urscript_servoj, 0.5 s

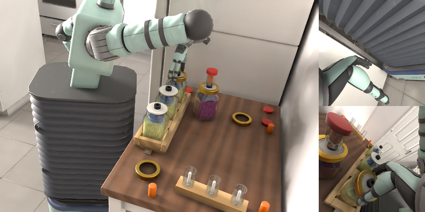R joints 118 48 -93 118 -104 131 -18, 354 -133 958, 0 0 -100, -50 -87 0, 70, tips 13 -3 105, 18 79 105, 3 80 105. L joints -44 24 -6 97 96 -40 -96, 53 285 513, 0 0 -100, -65 76 0, 81, tips 13 10 103, 18 -89 104, 3 -89 105. Torso joints 181. Base. Camera 183 -1212 1521, 8 83 -55, 100 -5 8
servoj([2.0601, 0.8316, -1.6233, 2.0621, -1.8156, 2.2777, -0.3121]) # right
rq_move(34) # right
set_thumb([0.013, -0.003, 0.105]) # right
set_index([0.018, 0.079, 0.105]) # right
set_middle([0.003, 0.080, 0.105]) # right
servoj([-0.7597, 0.4141, -0.1012, 1.6979, 1.6747, -0.6986, -1.6741]) # left
rq_move(0) # left
set_thumb([0.013, 0.010, 0.103]) # left
set_index([0.018, -0.089, 0.104]) # left
set_middle([0.003, -0.089, 0.105]) # left
set_torso([0.181])
set_base([0.000, 0.000, 0.0000])

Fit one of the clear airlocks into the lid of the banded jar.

servoj([1.7275, 1.0058, -1.3256, 1.9646, -1.5303, 2.0842, 0.5856]) # right
rq_move(82) # right
set_thumb([0.013, 0.014, 0.107]) # right
set_index([0.017, 0.062, 0.105]) # right
set_middle([0.003, 0.072, 0.105]) # right
set_base([0.000, 0.000, 0.0005])
